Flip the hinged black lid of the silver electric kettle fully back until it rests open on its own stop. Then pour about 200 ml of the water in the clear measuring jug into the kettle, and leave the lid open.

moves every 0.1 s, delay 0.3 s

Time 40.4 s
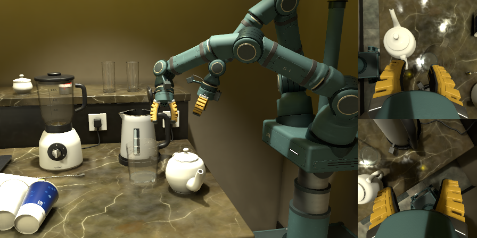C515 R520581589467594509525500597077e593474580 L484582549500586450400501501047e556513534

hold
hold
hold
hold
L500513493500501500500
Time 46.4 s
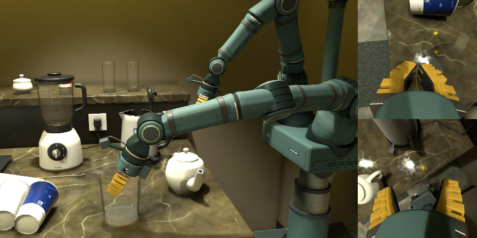C515 R520581589467594509526500597077e594474580 L456605461450586503507500600001e563548474

hold
L500501500
hold
hold
L504491500
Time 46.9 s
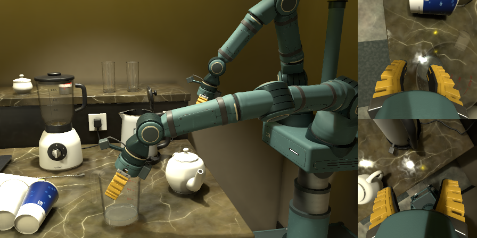C515 R520581589467594509526500597077e594474580 L456606461450587504508500600046e562548474

L513476500
L521461498
L525454498
L522456499500500500540
L517460499
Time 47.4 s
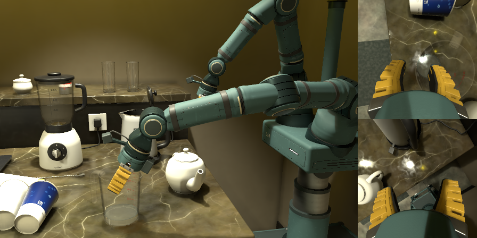C515 R520581589467594509526500597077e594474579 L460599461450587504508500600046e565543471

L512472499
L505485500
L501497500
hold
hold
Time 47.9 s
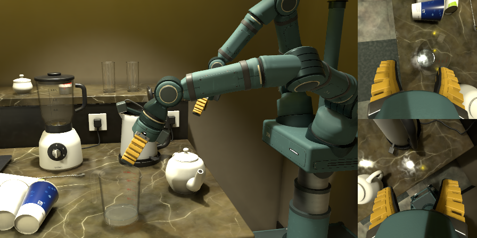C515 R520581589467594509526500597077e593474580 L469580460450587503508501600082e576526464

hold
hold
hold
hold
hold
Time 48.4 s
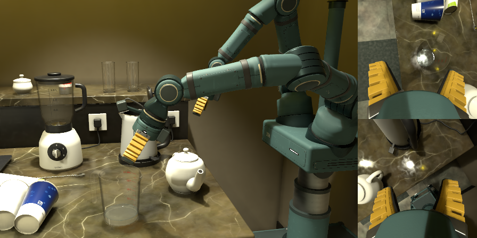C515 R520581589467594509526500597077e594474579 L469580460450587504508500600087e576525464

hold
hold
hold
hold
hold
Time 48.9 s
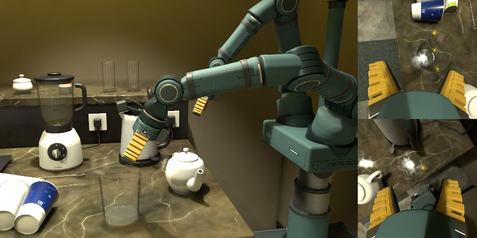C515 R520581589467594509526500597077e594474580 L469580460450587504508500600087e576525464

hold
hold
hold
hold
hold
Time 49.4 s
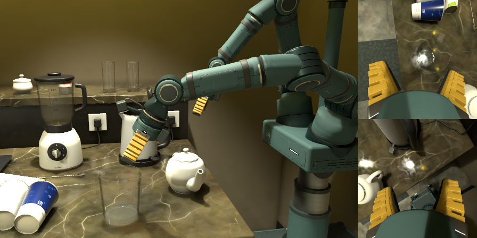C515 R520581589467594509526500597077e594474580 L469580460450587504508500600087e576525464

hold
hold
hold
hold
hold
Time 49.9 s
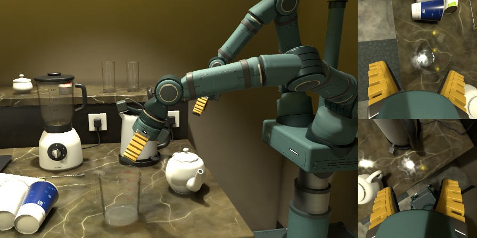C515 R520581589467594509526500597077e594474580 L469580460450587504508500600087e576525464

done
